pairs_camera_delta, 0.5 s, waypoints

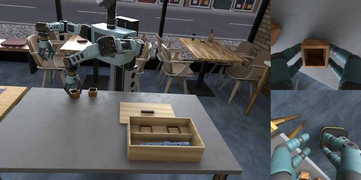R -656 -241 1390, -8 86 50, 53 -39 75, 27, tips 18 -21 131, 19 21 131, -19 21 131, -19 -21 131. L -409 16 1238, -9 86 50, -75 27 -60, 47, tips 18 30 130, 19 -33 131, -19 -32 131, -19 31 131. Base. Camera 704, 8 -86 -50

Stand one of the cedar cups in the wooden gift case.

R: grip=+1 thumb thumb_x=+0 thumb_y=+0 thumb_z=+0 index index_x=+0 index_y=+0 index_z=+0 middle middle_x=+0 middle_y=+0 middle_z=+0 ring ring_x=+0 ring_y=+0 ring_z=+0 | L: position x=+63 y=-29 z=-68 rotation rx=-0.5 ry=+5.5 rz=+2.7 grip=-15 thumb thumb_x=+0 thumb_y=-28 thumb_z=-10 index index_x=+0 index_y=+44 index_z=-19 middle middle_x=+0 middle_y=+44 middle_z=-20 ring ring_x=+0 ring_y=-41 ring_z=-19 | base forward=+0 left=+0 turn_left=+0.0
